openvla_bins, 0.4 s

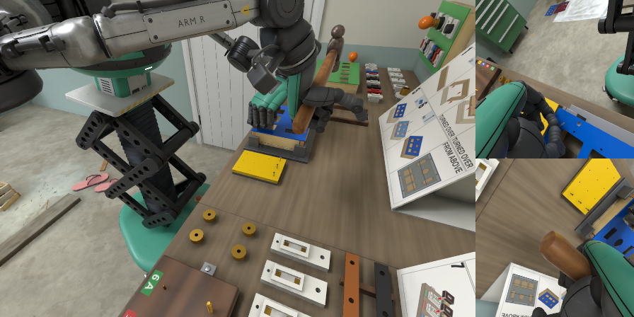R 182 -57 387, 90 42 11, -28 37 89, 16, tips 21 10 121, 21 41 63, 5 40 64, -10 33 61, -19 30 66. L 69 -82 620, 4 78 63, 83 -38 41, 0, tips 18 -39 106, 19 -51 108, 6 -44 69, -10 -41 62, -21 -40 56. Base. Camera 1185, -2 -78 -62

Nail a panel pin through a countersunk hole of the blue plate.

128 127 132 127 126 127 42 128 128 128 128 128 128 128 128 128 128 128 128 128 128 128 126 119 121 122 129 123 0 128 128 128 128 128 128 128 128 128 128 128 128 128 128 128 128 128 128
